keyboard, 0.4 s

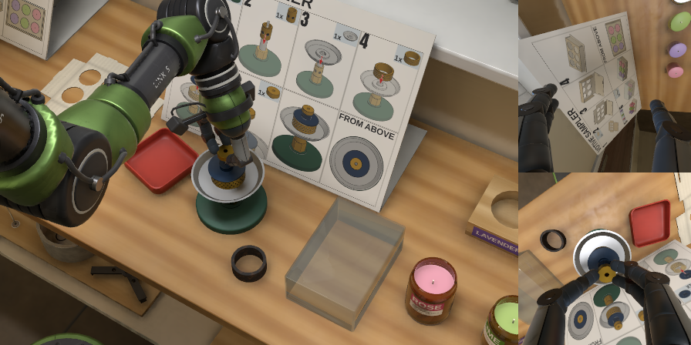R -94 1010 796, -6 99 9, -54 -10 83, 15, tips 0 -16 144, 12 16 146, -12 17 146. L -545 874 1200, 8 89 44, -79 33 -51, 126, tips 0 75 145, 12 -74 147, -12 -74 147. Base. Camera 1154, -4 80 60, 100 4 0

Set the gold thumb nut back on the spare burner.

R> f4 x15
